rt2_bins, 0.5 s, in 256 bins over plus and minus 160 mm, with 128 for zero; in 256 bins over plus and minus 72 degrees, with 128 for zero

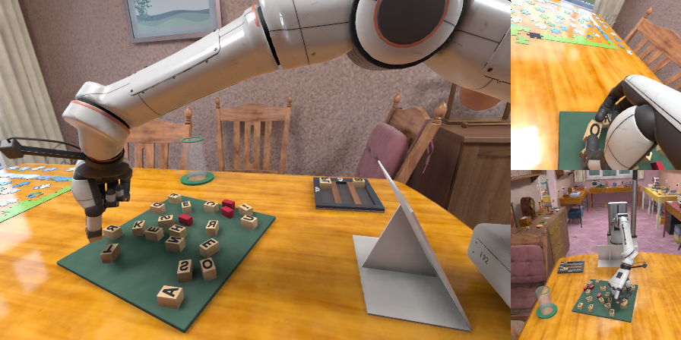R 934 -6 81, 12 14 -98, 73 -68 -1, 15, tips 25 40 155, 24 91 157, 9 62 94, -14 58 84, -30 58 75. Base. Camera 471 361 376, 23 -91 -35, -97 -23 -4

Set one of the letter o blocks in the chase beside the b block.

0 44 66 134 129 129 88 253 127 126 128 128 128 128 128 130 126 128 129 126 128 129 126 128 128 128
